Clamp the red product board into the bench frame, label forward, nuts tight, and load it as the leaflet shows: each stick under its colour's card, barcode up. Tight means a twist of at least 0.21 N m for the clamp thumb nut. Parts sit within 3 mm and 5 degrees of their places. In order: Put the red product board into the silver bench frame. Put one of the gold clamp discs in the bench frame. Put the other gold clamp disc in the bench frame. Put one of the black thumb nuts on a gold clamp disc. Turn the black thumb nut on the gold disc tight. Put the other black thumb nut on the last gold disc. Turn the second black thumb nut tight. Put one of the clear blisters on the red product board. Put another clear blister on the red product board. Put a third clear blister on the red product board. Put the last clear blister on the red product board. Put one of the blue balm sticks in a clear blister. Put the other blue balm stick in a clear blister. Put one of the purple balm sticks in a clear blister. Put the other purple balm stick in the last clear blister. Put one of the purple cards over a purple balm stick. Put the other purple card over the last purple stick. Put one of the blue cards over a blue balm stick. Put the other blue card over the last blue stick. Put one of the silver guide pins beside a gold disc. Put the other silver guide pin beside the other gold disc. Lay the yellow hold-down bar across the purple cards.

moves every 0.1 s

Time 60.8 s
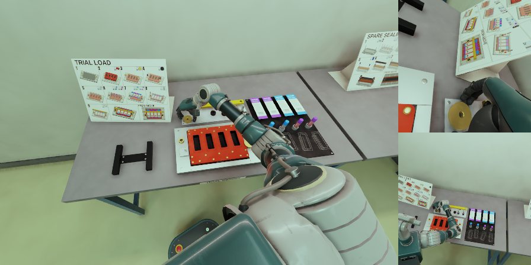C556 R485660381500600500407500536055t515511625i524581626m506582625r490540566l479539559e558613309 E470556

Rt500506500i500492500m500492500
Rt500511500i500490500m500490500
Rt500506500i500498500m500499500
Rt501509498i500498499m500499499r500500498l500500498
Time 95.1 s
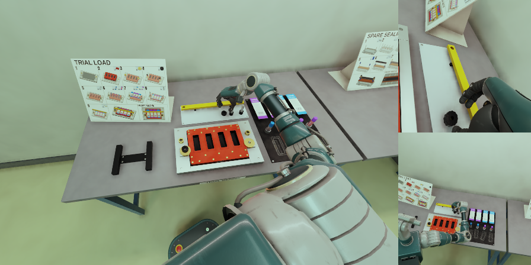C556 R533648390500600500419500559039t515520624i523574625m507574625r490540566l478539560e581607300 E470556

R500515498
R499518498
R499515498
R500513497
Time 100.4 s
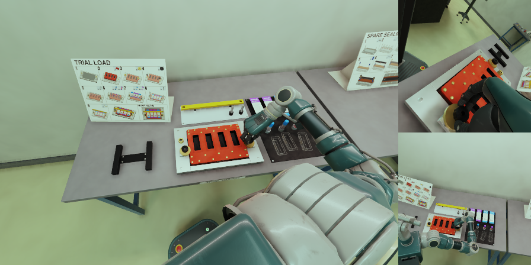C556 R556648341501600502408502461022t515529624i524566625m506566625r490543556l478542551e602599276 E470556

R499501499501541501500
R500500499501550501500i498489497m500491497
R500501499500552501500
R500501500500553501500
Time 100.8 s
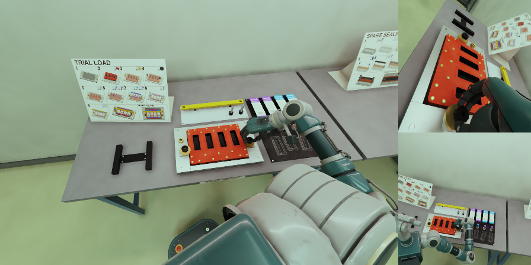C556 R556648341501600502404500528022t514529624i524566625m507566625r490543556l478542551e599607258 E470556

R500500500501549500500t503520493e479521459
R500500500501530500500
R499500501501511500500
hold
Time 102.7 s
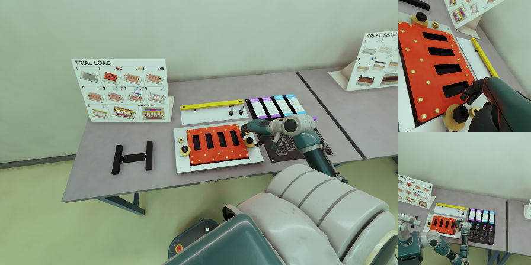C556 R556648341501600502427499568055t515512624i523582625m506582625r490539563l478539559e593613247 E470556

R497500500r500500502
R486500505499499500500
R475500509498497501500r500500502
R477501508499496501500
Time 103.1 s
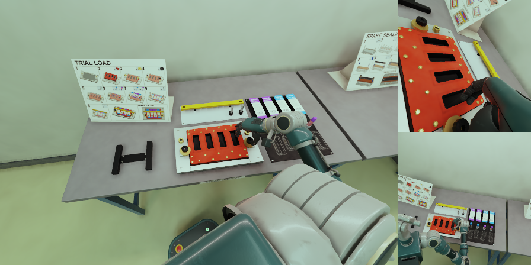C556 R550649343500600500425500566062t515505624i523582625m506582625r490539566l479539560e593614251 E470556

R484500506500497500500r500501501
R488500507500497500500t500510501
R491500510500496500500t498512500
R496500513501496500500t496514500
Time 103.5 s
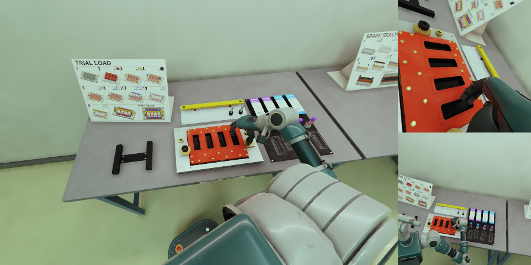C556 R546649346500600499422501562062t523505624i523582625m506582625r491540566l479539560e593614257 E470556

R501500513501497500500t492515500
R507500511501497500500t489511500
R511500508501496500500t487505500
R512500501500495500500t488498499
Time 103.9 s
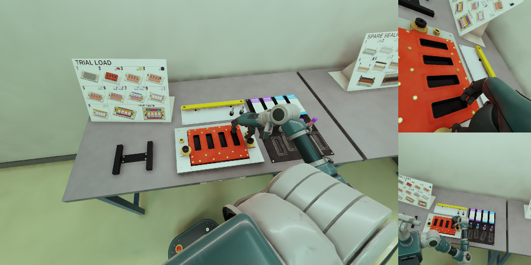C556 R549649349500600500419500559044t515523624i523582625m506582625r491540566l479539560e594613260 E470556

R511500495500496500500t492493500
R508501490500496500500t496491500
R505500487500496500500t500489501
R501500486500497500500t503489501
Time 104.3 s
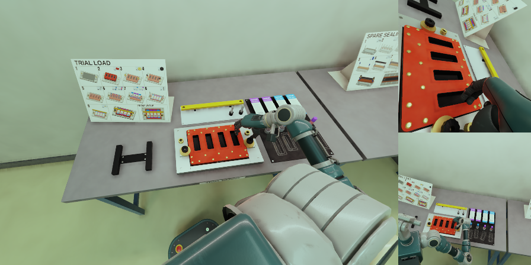C556 R551649346500600500416500554051t504516623i523582625m506582625r491540566l479539560e595611258 E470556

R497500486500497500500t507490501
R492500487500497500500t511493501
R489500490500497500500t513498501
R487500495500497500500t514504501
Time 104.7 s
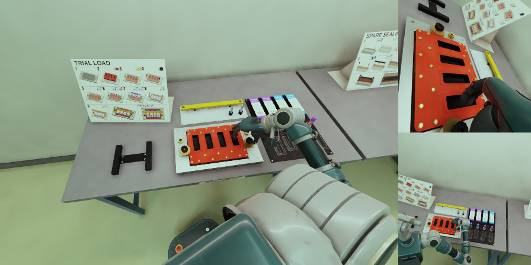C556 R549649342500600500413500549066t512501624i523582625m506582625r491540566l479539560e595611256 E470556

R486500500500497500500t511508501
R488500505500497501500t506511500
R492500509500497501500t501513500
R497499511500497500500t497513500
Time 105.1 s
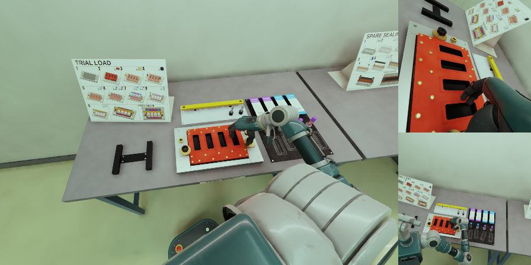C556 R545649344500600500411500545059t526508624i523582625m506582625r491540566l479539560e595612260 E470556

R501499511501497500500t495510500
R505500510501496500500t490507500
R509501507500496500500t488501500
R512501502500496500500t488495501
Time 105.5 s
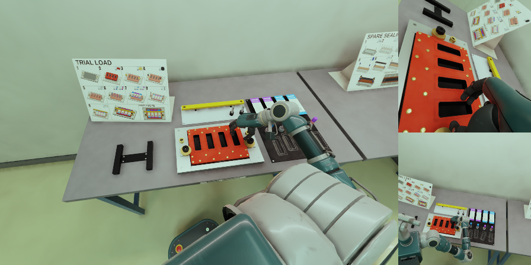C556 R547649347500600500409500541042t521525623i523582625m506582625r491540566l479539560e597610263 E470556

R513502497500496500500t488489501
R511502491500496500500t491484501
R508502487500496499500t495481501
R503501484500496500500t501482501
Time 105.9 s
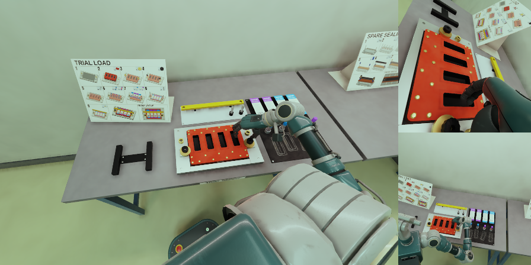C556 R551649344500600500407500536054t505513623i523582625m506582625r491540566l479539560e597609261 E470556

R497500484500497500500t506487501
R492500487500497500500t509493501
R490500491500497500500t509499501
R488500496500497500500t508504501
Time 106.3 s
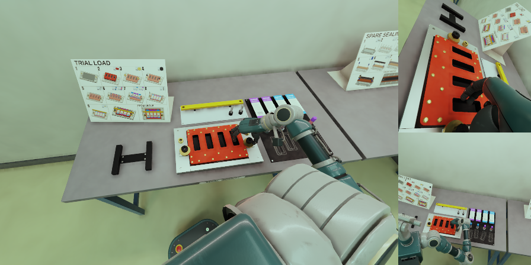C556 R548649340500600500405500531068t513499624i523582625m506582625r491540566l479539560e597609259 E470556

R488500501500497500500t506508501
R490499505500497500500t503511500
R492499508500497500500t499514500
R495500511500496500500t495515500
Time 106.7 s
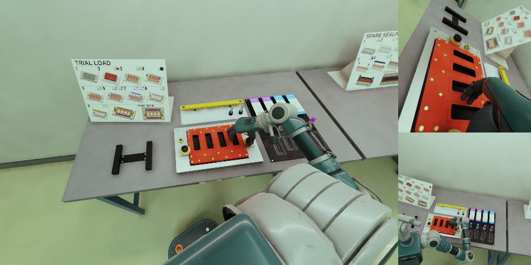C556 R544649342500600500404500527062t525505624i523582625m506582625r491540566l479539560e597609263 E470556

R500499513501496500500t493514500
R505499512501496501500t491512500
R508499511501496501500t486512500
R510500508501496500500t482509500
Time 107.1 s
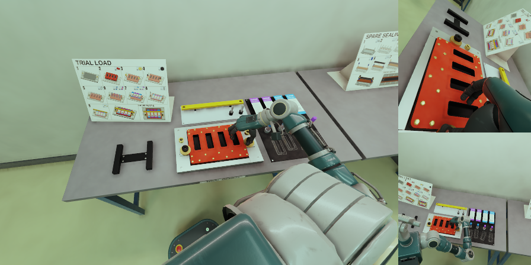C556 R547649345500600499403500523052t535515623i523582625m506582625r491540566l479539560e598608267 E470556

R510500505502495500500t478506501
R510500501502495500500t475502501
R509501498501495499500t472498501
R504501496501495499500t471496500
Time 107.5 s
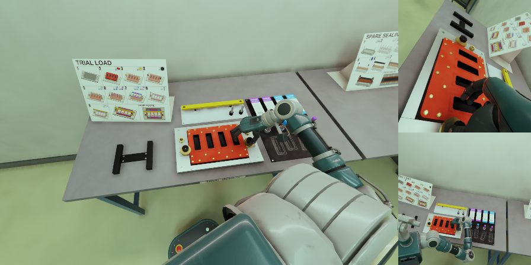C556 R550649342500600499402501518051t526516624i523582625m506582625r491540566l479539560e599607265 E470556

R499501495502495500500t473496498
R494500495501495501500t472501496
R489500495500495501500
R486500498501495500500t489509498
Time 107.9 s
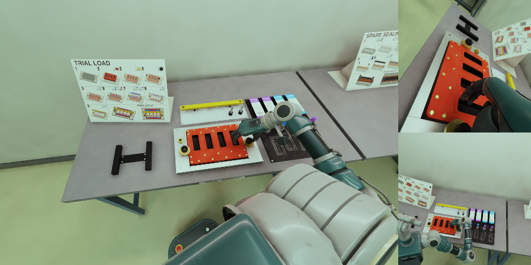C556 R548650339500600500401500512064t497503622i523582625m506582625r491540566l479539560e598607263 E470556

R484499500501496500500t497513499
R484498503500496501500t506515501
R486498505500496501500t514517503
R492500506500496500500t520516503
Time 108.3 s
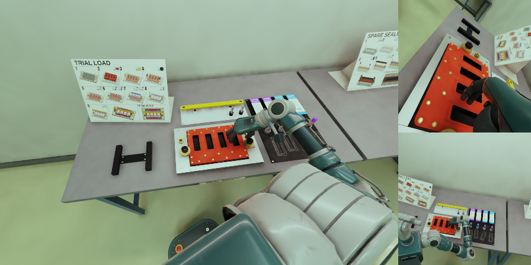C556 R544649341500600501400500506051t498516622i523582625m506582625r491540566l479539560e598607266 E470556

R500501506500496500500t518510502
R507500507500497500500t513501501
R509500505500497500500t508494502
R510500501500497500500t506488502
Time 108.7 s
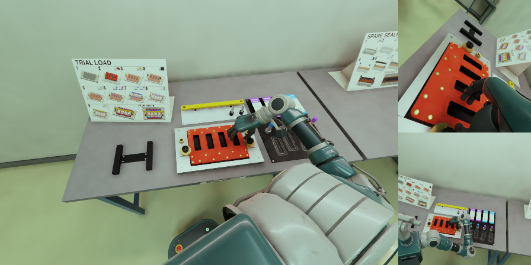C556 R546649344500600500400500501042t513525623i523582625m506582625r491540566l479539560e599606271 E470556

R512501496500497500500t505485502
R512501491500497500500t506482502
R510501486500497500500t508482501
R505501483499497500500t512485500
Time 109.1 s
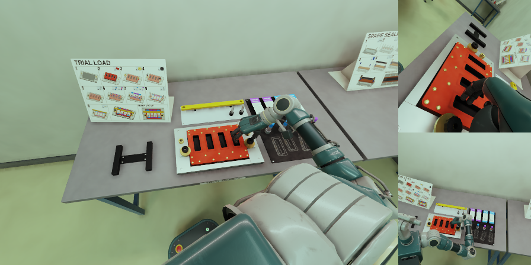C556 R550650341500600501400500495061t511506624i523582625m506582625r491540566l479539560e599605268 E470556

R498500483499497500500t513493500
R492499487500497500500t507500500
R490500492500497500500t498506500
R490500496500497500500t494508500
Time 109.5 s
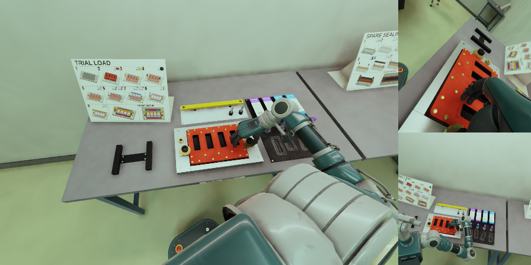C556 R547650337500600500400500491063t521504624i523582625m506582625r491540566l479539560e600605267 E470556

R490500500500497500500t494507500
R490499504500497500500t493509500
R491499508501496500500t491510500
R495499512501496500500t489509500
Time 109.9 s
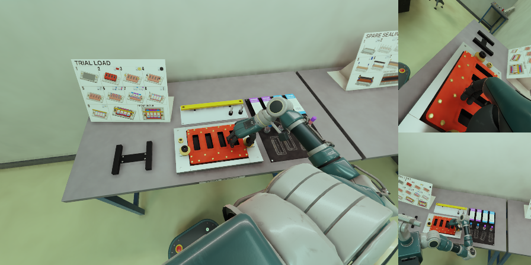C556 R544650338500600500401500486060t526507624i523582625m506582625r491540566l479539560e599605270 E470556

R498499514501496500500t487510500
R503499514501496500500t485508500
R506500514501495500500t480505500
R511501511501495500500t478496500
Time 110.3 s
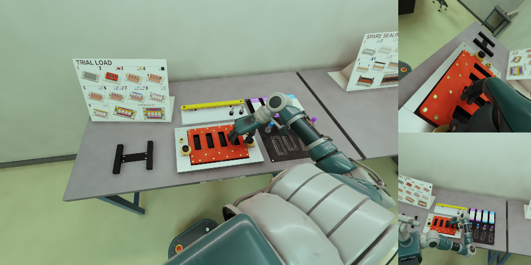C556 R546649342500600500402500482039t518528623i523582625m506582625r491540566l479539560e600604275 E470556

R517501505501495500500t479488499
R525501496500495500500t488484499
R528499491500496500500t495487499
R518498493t507494501
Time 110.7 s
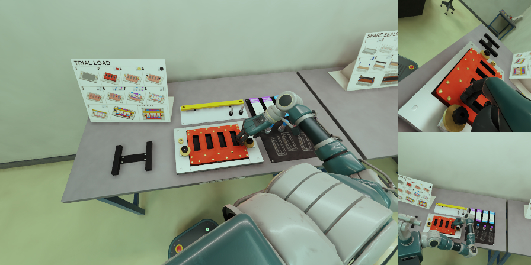C556 R556650340500600500403500476056t502511622i523582625m506582625r491540566l479539560e601602272 E470556

Rt512499502
hold
Rt506501501
hold
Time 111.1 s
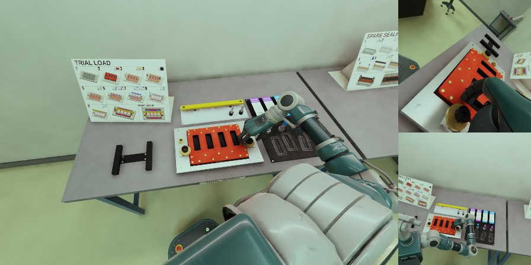C556 R556650340500600500403500476056t515511624i523582625m506582625r491540566l479539560e601601272 E470556

hold
R487498492
R476498486
R478499486
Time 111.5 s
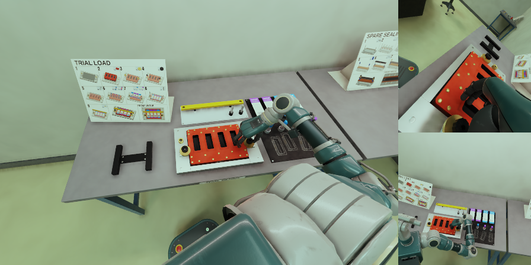C556 R550649337501600501403501476062t515505624i523582625m506582625r491540566l479539560e601602270 E470556

R485500490t500503500
R487500495t500510500
R486500500t498513500
R487499505t496515500
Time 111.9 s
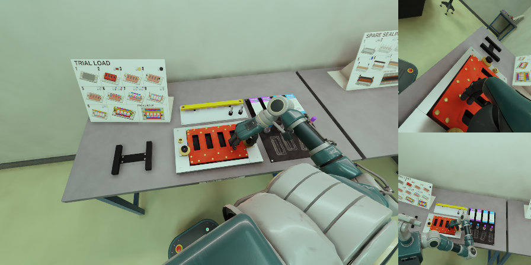C556 R545650336501600500403501477060t522507624i523582625m506582625r491540566l479539560e600604271 E470556

R490499510t492515500
R495500513t489510499
R500500514t487504499
R506501512t490497499
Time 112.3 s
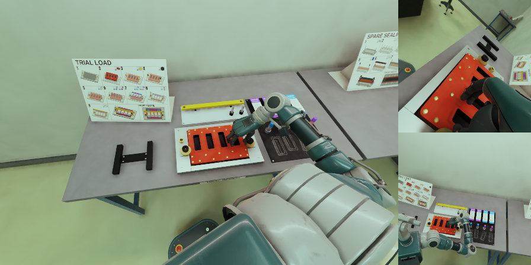C556 R545649340500600500403500477044t513523623i523582625m506582625r491540566l479539560e600604274 E470556

R510501508t494493500
R511500502t497490501
R511500498t501489501
R510500493t503489501
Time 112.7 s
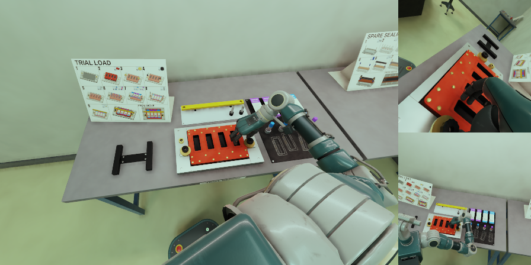C556 R549649341500600501403500476051t506516623i523582625m506582625r491540566l479539560e600603275 E470556

R508500490t507490501
R504500487t510493501
R500500486t512497501
R494500486t512502501
